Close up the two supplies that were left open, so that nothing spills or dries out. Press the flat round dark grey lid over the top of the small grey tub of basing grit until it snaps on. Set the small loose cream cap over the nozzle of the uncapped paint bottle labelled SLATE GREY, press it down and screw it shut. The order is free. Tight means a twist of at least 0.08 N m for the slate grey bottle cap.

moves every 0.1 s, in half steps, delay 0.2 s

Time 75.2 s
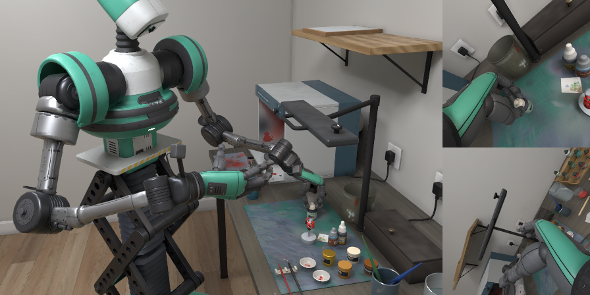C522 R512586451541485590589525463096t515488623i521606624m504606625r487607622l472604602e393614444 L570664529501600501400501503014t515468624i524440626m505439625r490457556l478458551e495615601

L491514505500614500500
L493514505498604502500
L497514506500592502500
L499516508500586500500
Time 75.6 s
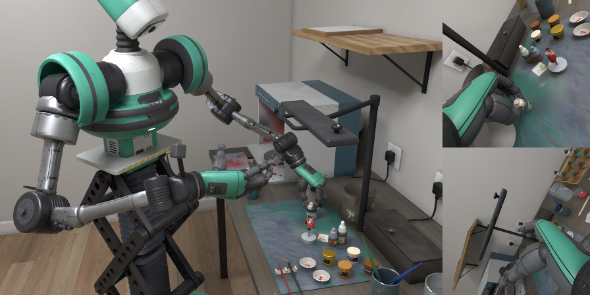C522 R512586451541485590589525463096t515488623i521606624m504606625r487607622l472604602e393614444 L569664529501600501433500574014t515468624i524440626m505439625r490457556l478458551e508597615

L499514506502586500500
L497514506502588500500
L495514503502598500500
L495514503500610500500
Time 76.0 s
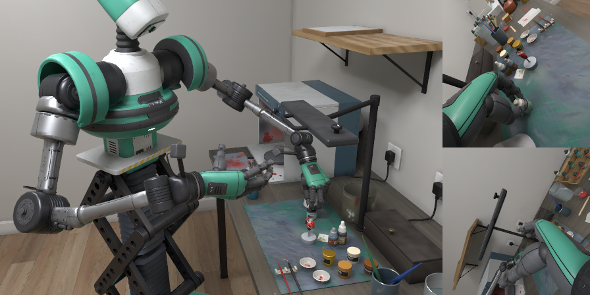C522 R512586451542485590589525463096t515488623i521606624m504606625r487607622l472604602e393614444 L570664530501600501487499599014t515468624i524440626m505439625r490457556l478458551e515593611

L498514502502616502500t502473489i497516494m501514493
L498514500502618500500
L498512500502608500500
L498510502504594501500
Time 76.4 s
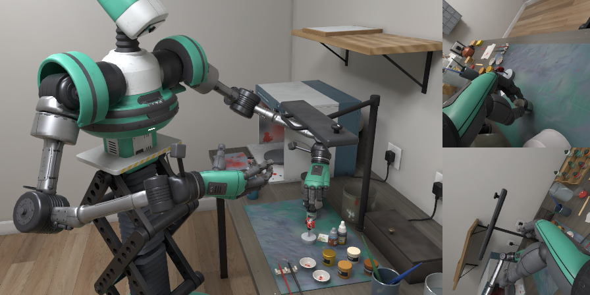C522 R512586451542485590589525463096t515488623i521606624m504606625r487607622l472604602e393614444 L570664530501600499558500582014t514469624i524441625m506439625r490457556l478458551e524596592

L500508500504564501500
L502504498t504473490i497512495m499511494
L502502498502508500500t502488497i499505498m500505498
Lt500501500i500500499m500501500
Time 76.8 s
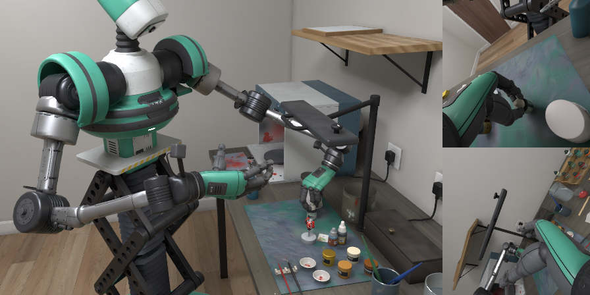C522 R512586451542485590589525463096t515488623i521606624m504606625r487607622l472604602e393614444 L570664530500600500592500539014t513470624i524442625m507439625r490457556l478458551e529593579

Li500499500m500499500
Lt500502500i500499500m500499500
Lt500502500i500498500m500498500
Lt500503500i500497500m500497500
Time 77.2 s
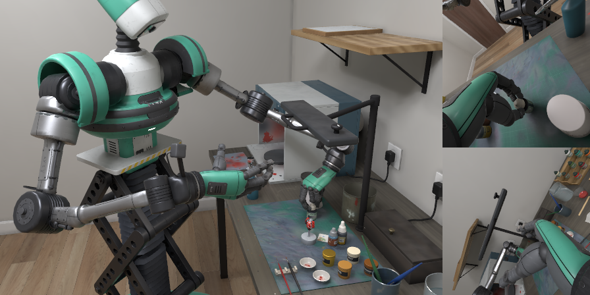C522 R512586451542485590589525463096t515488623i521606624m504606625r487607622l472604602e393614444 L570664530500600500592500538018t513472624i524440625m507438625r490457556l478458551e529593578

Lm500497500
Lt500501500m500499500
L500494500500478502500t501502500i499494500m500497500r500502504l500502502e498498524
L500490500500446502500t501501500r500501503l501503503
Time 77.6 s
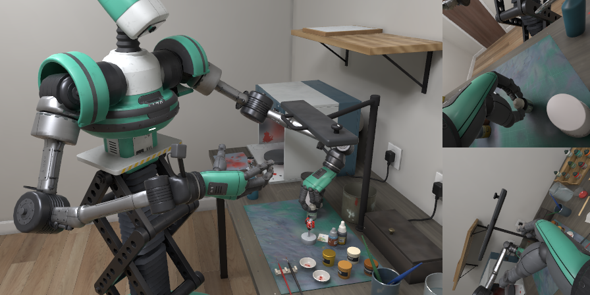C522 R512586451542485590589525463096t515488623i521606624m504606625r487607622l472604602e393614443 L570664530500600500592500538024t513474624i525437625m507435625r490457556l478458551e529593578

L501490504500416502500r500502507l500502505
L499490504498396502500t501500500
L497492504498386502500r500500504l500500503e454498616
L498496502498384502500r500500502e455484610
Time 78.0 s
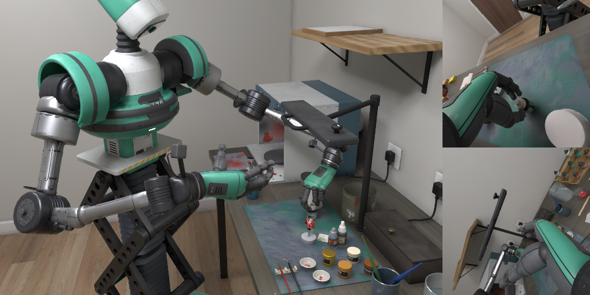C522 R512586451541485590589525463096t515488623i521606624m504606625r487607622l472604602e393614443 L571663530500600501569500572029t514475624i524432625m507432625r490459561l478461555e524595593

L498498500498390502500r500500502l501500502
L498500500500400502500t500499500
L496496497498408502500r500500502l501500502e471484552
L496498497498412502500r500501501e464508534
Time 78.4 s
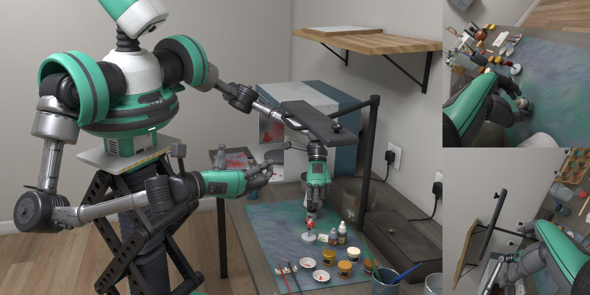C522 R512586451541485590589525463096t515488623i521606624m504606625r487607622l472604602e393614444 L570663530500600501499499600029t515475624i524432625m507432625r490459564l479461558e517591612

L496498497498414502500l500500501
L498500498500410502500
L500500498500402502500
L504500501500392502500
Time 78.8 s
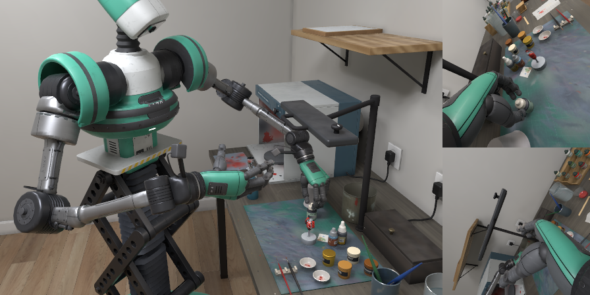C522 R512586451541485590589525463096t515488623i521606624m504606625r487607622l472604602e393614443 L570662530499600500442499581028t515474624i524432625m507432625r490460566l479461559e510594616

L506498501502386500500
L504500501502382502500
L502500498502382502500
L500502498504384503500
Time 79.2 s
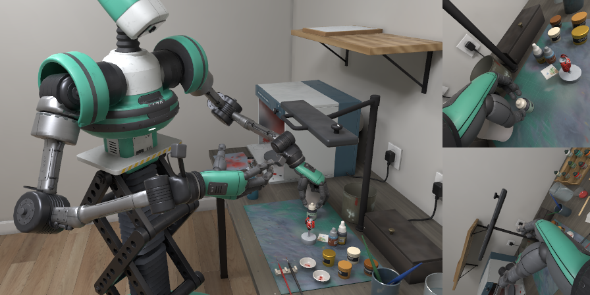C522 R512586451541485590589525463096t515488623i521606624m504606625r487607622l472604602e393614443 L570662530500600499402500520028t515474624i524432625m507432625r490460566l479461559e499612604

L501502496503386505500
L501502496503390505500e507518373
L498502498503402505500
L496500497504428503500
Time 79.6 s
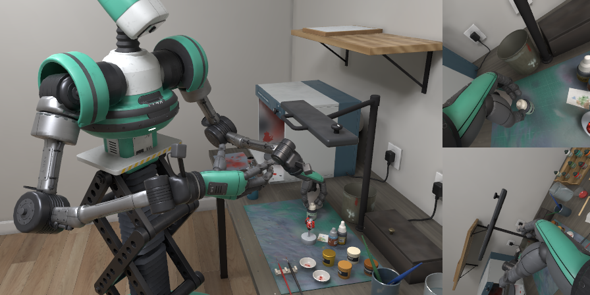C522 R512586451542485590589525463096t515488623i521606624m504606625r487607622l472604602e393614443 L571663530500600499418499443028t515474624i524432625m507432625r490460566l479461559e496620579

L496500497502464502500
hold
hold
hold
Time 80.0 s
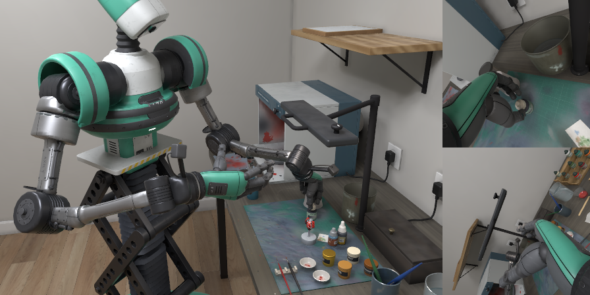C522 R512586451542485590589525463096t515488623i521606624m504606625r487607622l472604602e393614444 L571663529500600500448500414028t515474624i524432625m507432625r490460566l479461559e498620569

hold
Le488504486
L500500500e476508474
Le479506478
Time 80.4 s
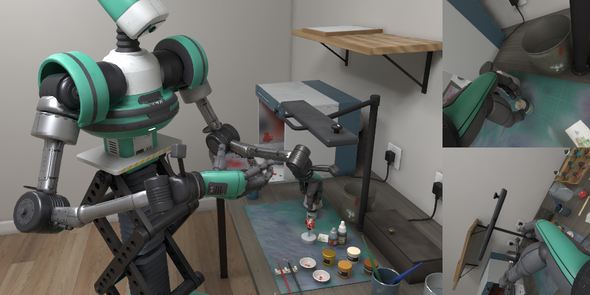C522 R512586451542485590589525463096t515488623i521606624m504606625r487607622l472604602e393614444 L571663529500600500448500414028t515474624i524432625m507432625r490460566l479461559e497620568

hold
hold
hold
L500504500
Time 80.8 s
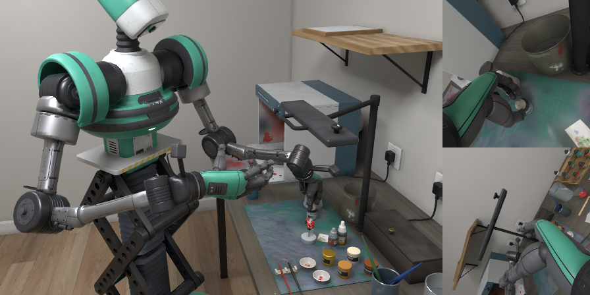C522 R512586451541485590589525463096t515488623i521606624m504606625r487607622l472604602e393613444 L571663529500600500448500415028t515474624i524432625m507432625r490460566l479461559e494621565

L498508500500498500500t500499500
L496510499t501500500i500501500
L498510500t500497500i500502500m500502500
Lt500495500i500504500m500504500
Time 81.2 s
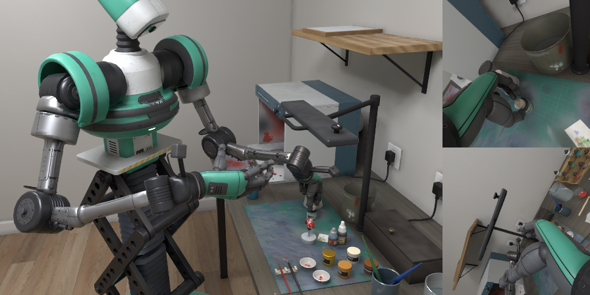C522 R512586451542485590589525463096t515488623i521606624m504606625r487607622l472604602e393614444 L570664529500600500449500414027t515474624i524432625m507432625r490460566l479461559e494621565

Li500504500m500504500
Lt500496500i500505500m500505500
Lt500501500i500505500m500502500
Li500505500m499500500
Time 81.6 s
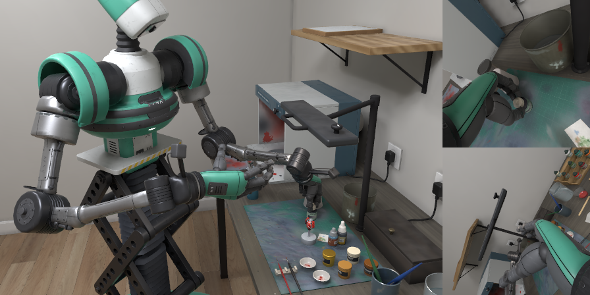C522 R512586451542485590589525463096t515488623i521606624m504606625r487607622l472604602e393613444 L570665529500600500449500414020t515470625i524436625m507436625r490460566l479461559e494621565

Lt500494498i500502499m499503499
Lt502482495i499505498m499507497r500499498l500500498
L500500500500506500500t502481495i499505498m500508497r500500497l501500497
L496504501500532500500t502481494i498508497m500508496
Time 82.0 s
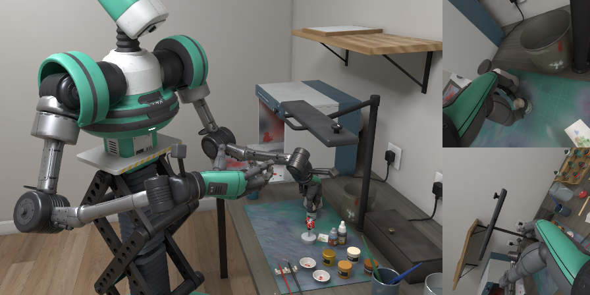C522 R512586451542485590589525463096t515488623i521606624m504606625r487607622l472604602e393613444 L570665529500600500449500414017t515470624i524438625m506437625r490460565l479461559e494621565

L493510503500562498500t502481494i498509497m500510496r500500497l501499497e489508579
L491514505500590498500t502480493i498510497r500500497e489502612
L491514505500606498500t501477491i499510496m500511496l500500498e490490628
L491514505500614500500t500474490i498512496m500511496r500500497l500500498e496476631
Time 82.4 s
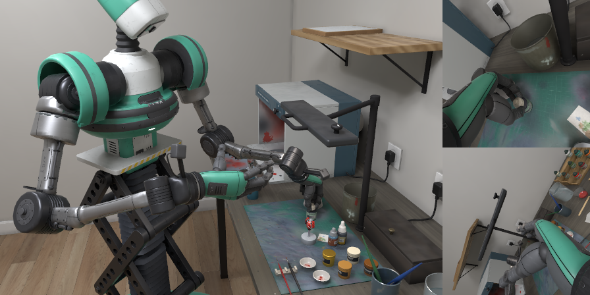C522 R512586451541485590589525463096t515488623i521606624m504606625r487607622l472604602e393614444 L570665530501600500421501439016t517469624i523438625m506438624r490460562l479460555e493622578

L493514503498616500500t500473489i498513495m500512496l500500498e509458627
L495514503498616500500m500510496r500499497l500499498e526442620
L493516505500616500500t499474490m500510497l500499498
L491516503500614500500
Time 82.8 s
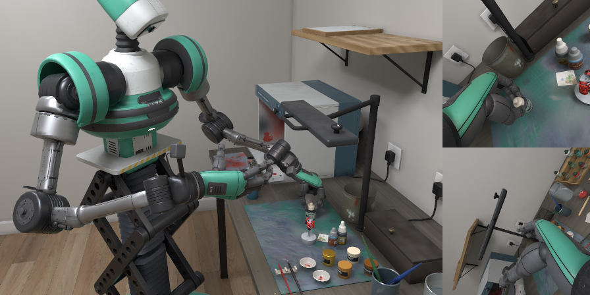C522 R512586451541485590589525463096t515488623i521606624m504606625r487607622l472604602e393613444 L569666530501600500401501514014t518468624i524438625m506439623r490460559l479460553e495614603

L491516503500610502500r499499499l500499499
L491516505500600502500
L495518507500590502500e555440511
L497518508500584502500t499475490r500499499l500499499e538472490
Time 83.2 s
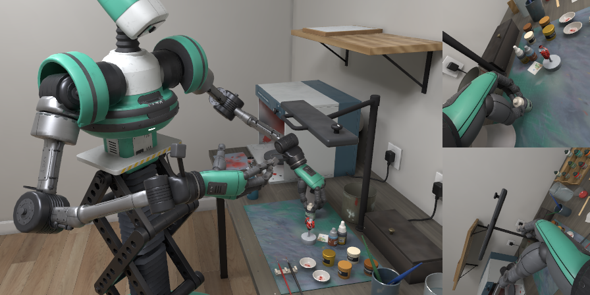C522 R512586451542485590589525463096t515488623i521606624m504606625r487607622l472604602e393614444 L569666530501600501438500579014t517467624i524438625m506438623r490459557l478459551e508596616

L497518508500584500500e527500472
L497518506502588500500
L497518506502596500500
L497518504502606500500
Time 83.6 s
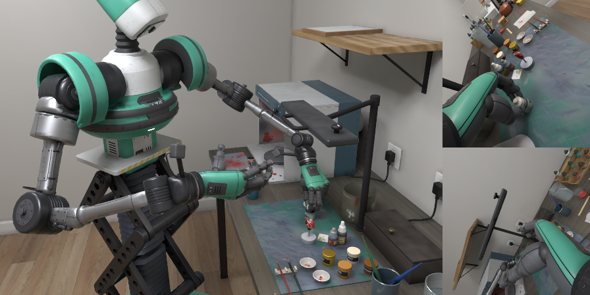C522 R511586451541485590589525463096t515488623i521606624m504606625r487607622l472604602e392614443 L569665530501600500492500600014t517467624i524438625m506438623r490458556l478458551e515593612

L497516504502614500500
L499516504504618501500
L500516502504612501500
L500514502504598501500
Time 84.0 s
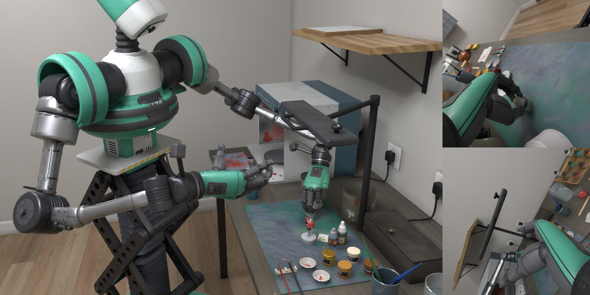C522 R512586451542485590589525463096t515488623i521606624m504606625r487607622l472604602e393614443 L569665530501600499563500578014t517468624i524438625m506439623r490458556l478458551e523596594

L499514504504570501500t498474489m500509498r500499500e525482423
L499514504504536501500e513486460
L499514504502512500500
L499514504
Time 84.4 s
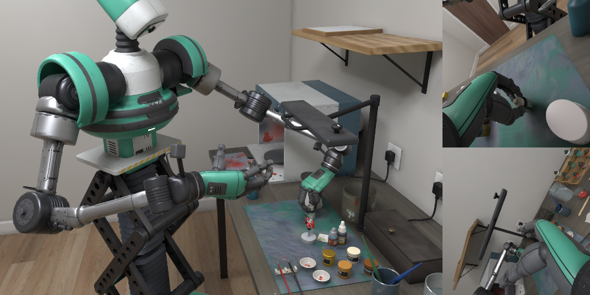C522 R512586451541485590589525463096t515488623i521606624m504606625r487607622l472604602e393613444 L569665530500600499592500539015t516468624i524438625m506438623r490457556l478458551e529593579

hold
L502512502
L504506499
L507502497t500486496i499506498m500505499
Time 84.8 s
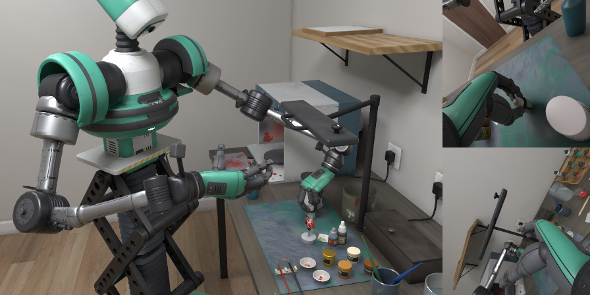C522 R511586451542485590589525463096t515488623i521606624m504606625r487607622l472604602e393614444 L569665530500600499592501538015t514468624i524439625m506438623r490457556l478458551e529593579

Lt500501500i500501500m500501500
Li500499500m500500499
Lt501501500i500498500m500499500
hold
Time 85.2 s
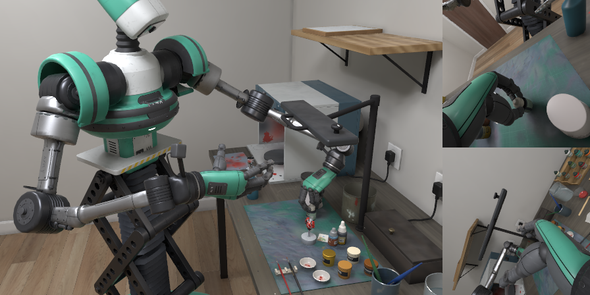C522 R512586451541485590589525463096t515488623i521606624m504606625r487607622l472604602e393614444 L570665530500600499593501538018t514470624i524438625m506436624r490457556l478458551e529592577

hold
L500498500500482500500t500503500i500497500m500497500
L500490500500452500500t500504500i499496500
L498486502500422502500
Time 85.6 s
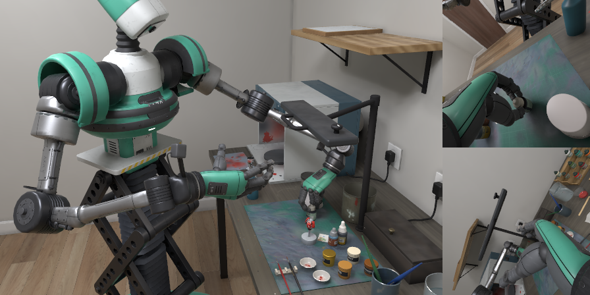C522 R512586451542485590589525463096t515488623i521606624m504606625r487607622l472604602e393614444 L570665530500600500591500542020t514471624i524436625m507435624r490457556l478458551e529593578

L497486504500400502500i500499500r500501502l500501501
L497490504500388502500m500500501r500502504l501503503e458498617
L498494502498384502500i500499500m500500501r500501503l500501504e457486612
L498496500498390502500t501501500m500499501r500501506l501502504
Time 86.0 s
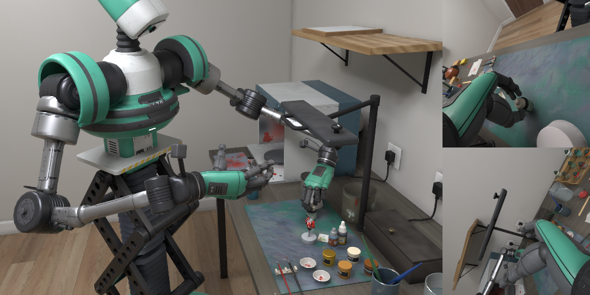C522 R512586451541485590589525463096t515488623i521606624m504606625r487607622l472604602e393614444 L570663530500600501549499587026t514474624i524433625m507433624r490458558l478459552e523594598

L498498500498398502500r500501505l501501506
L496498499498406502500r500501505e473478554
L496498497496410501500r500500502e461508536
L497498495498412502500r500500502e443548515
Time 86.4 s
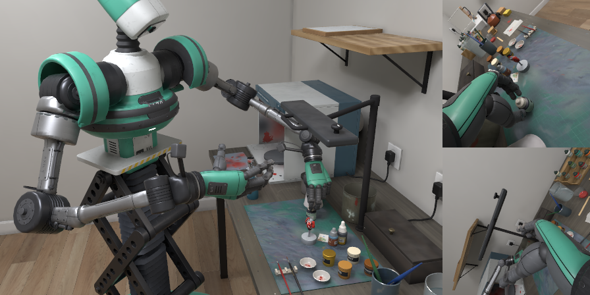C522 R512586451541485590589525463096t515488623i521606624m504606625r487607622l472604602e393614443 L570663530500600502478498598028t515475624i524432625m507432625r490460564l479461558e516590614

L498500498500406502500e432574494
L502500502500396502500
L504500503500388502500
L504500501502384502500
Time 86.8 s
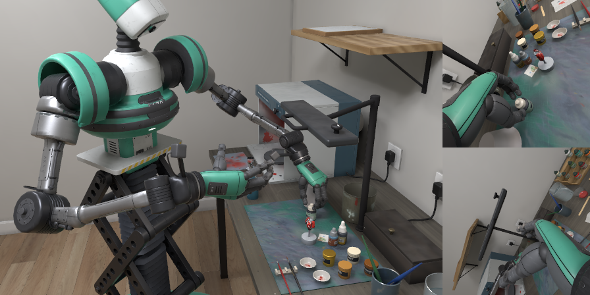C522 R512586451541485590589525463096t515488623i521606624m504606625r487607622l472604602e393614444 L569663529499600500424499564028t515475624i524432625m507432625r490460566l479461559e504602614

L504500499502382502500
L502500498504384503500
L500502498504384503500e487546374
L501502496504384503500
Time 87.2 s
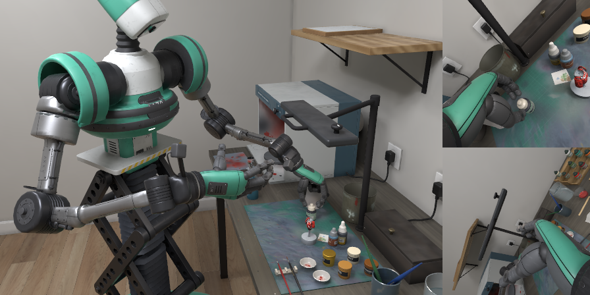C522 R512586451541485590589525463096t515488623i521606624m504606625r487607622l472604602e393614443 L570663530499600499401499489028t515475624i524432625m507432625r490460566l479461559e493618595

L501502496504390503500
L499500496503404505500e522498394
L497500495501430504500
L498500498502464502500
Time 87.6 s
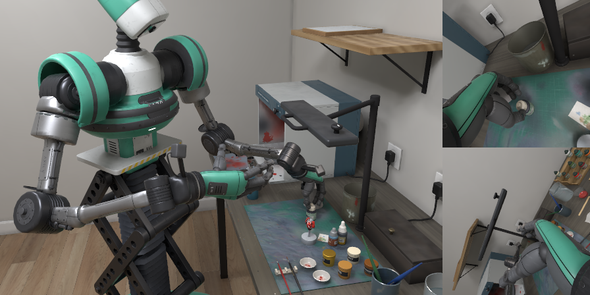C522 R512586451542485590589525463096t515488623i521606624m504606625r487607622l472604602e393614444 L571663529500600499435500424028t515475624i524432625m507432625r490460566l479461559e495621572

hold
hold
hold
L496504497
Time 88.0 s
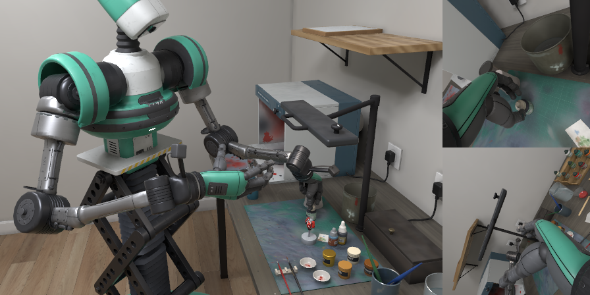C522 R512586451542485590589525463096t515488623i521606624m504606625r487607622l472604602e393614443 L570663529500600500448500414028t515475624i524432625m507432625r490460566l479461559e496620567

L497510495t500499500
L496512497t500497500m500501500
L500510500t500499500
Lt500496500i500503500m500504500
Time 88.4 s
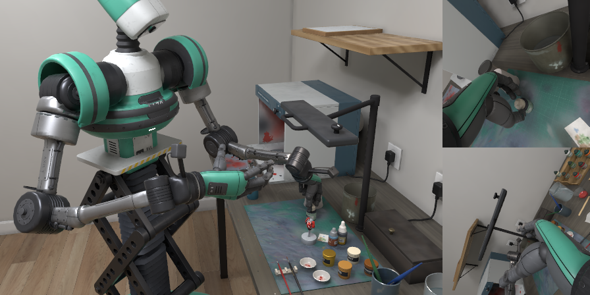C522 R512586451542485590589525463096t515488623i521606624m504606625r487607622l472604602e393614443 L570665529500600500448500415027t515474624i524432625m507432625r490460566l479461559e496621567

L500502500500498500500t500496500m500504500
Lm500504500
Lt500496500i500503500m500504500
Lt500502500i500503501m500499500
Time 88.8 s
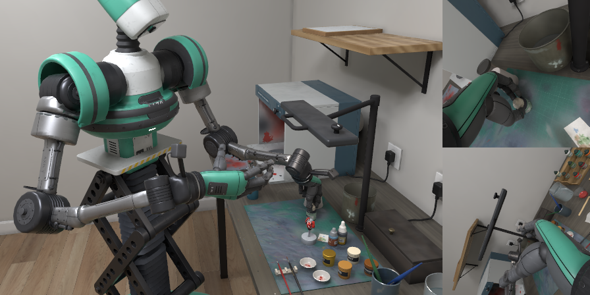C522 R512586451542485590589525463096t515488623i521606624m504606625r487607622l472604602e393614443 L570665529500600500449500414021t515471624i524434625m507435625r490460566l479461559e496621566

hold
Li500504501m500499500
Li500506500
Li500507499
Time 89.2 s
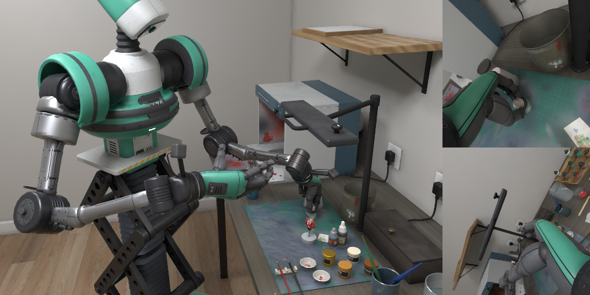C522 R512586451541485590589525463096t515488623i521606624m504606625r487607622l472604602e393614443 L570665529500600500449500414022t515472624i524437626m507435625r490460566l479461559e496621566

Lt500498500i500503499m500501500
Lt501489498i499505498m499505498r500500499l500500499
Lt502482495i498507497m499508497r500500497l500500497
Lt502483495i498508497l501500497
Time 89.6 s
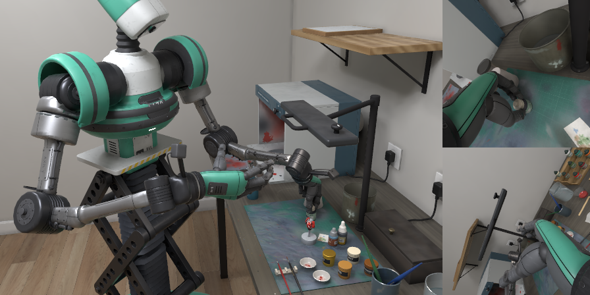C522 R512586451541485590589525463096t515488623i521606624m504606625r487607622l472604602e393614443 L570665529500600500449500414019t515472624i524441626m506436625r490460566l479461559e496621566

L500500500500504500500t502484495i498510497m500507498r500500497
L496504501500524500500t502482495i498511496m500508497r500500497l501499497
L491510503500546500500
L489516504500564498500t503481494i498511496m500509497r500500497e484504580
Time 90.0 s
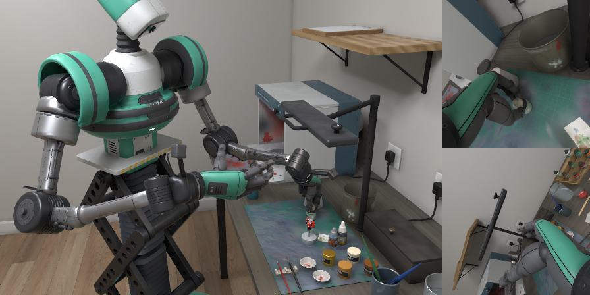C522 R512586451541485590589525463096t515488623i521606624m504606625r487607622l472604602e393614443 L570665529500600500444500417016t515470624i524441626m506437625r490460562l479461556e495621568

L489520506498576500500t503477492i498512495m500509496r500500497l500500498
L491520507500582500500t502474490i498513495m500510496l500500498
L493520507500584500500t501472489r500499497
L495520505500584500500i497513495l500499499
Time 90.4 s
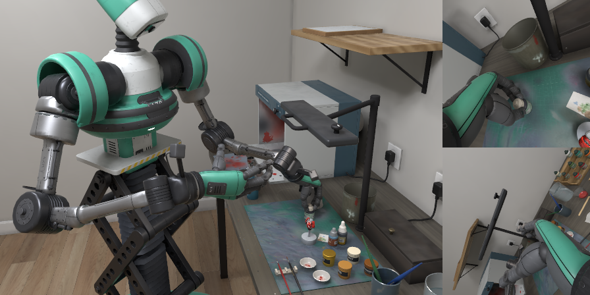C522 R511586451541485590589525463096t515488623i521606624m504606625r487607622l472604602e393613444 L568666529501600500411501454016t517471624i524442625m506438623r491460559l479460553e493620585

L495520505500584502500t501473490l500499499
L495522503500584502500e522452587
L495522505500582502500r499499499l500499499e531444580
L495522505500574502500
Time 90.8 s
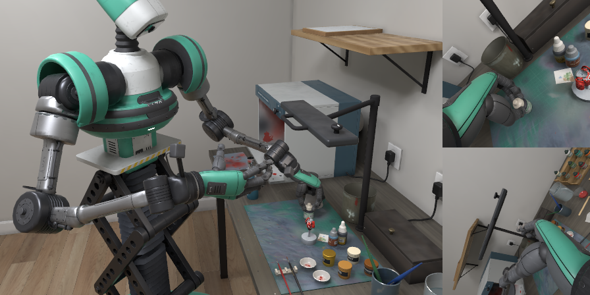C522 R511586451541485590589525463096t515488623i521606624m504606625r487607622l472604602e393614444 L568666530501600500401501511015t517470624i525442625m506438623r491459557l479459552e495614603

L495522505500562502500
L495522505500538502500
hold
hold
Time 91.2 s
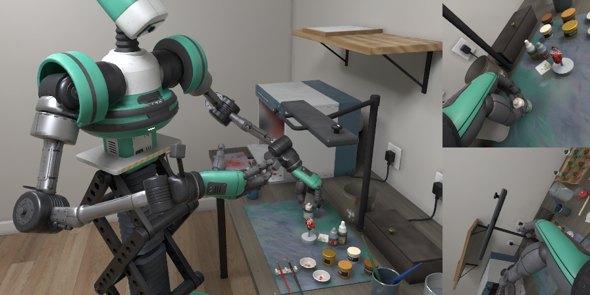C522 R511586451542485590589525463096t515488623i521606624m504606625r487607622l472604602e393614444 L568666530502600499414502550015t518470624i525441626m506438623r490458556l478458551e502604613

hold
hold
Ri499500500m500493500r500499500
Ri497500500m500467494r500480501l501492504
Ri495500500m501444473r501448487l503463506
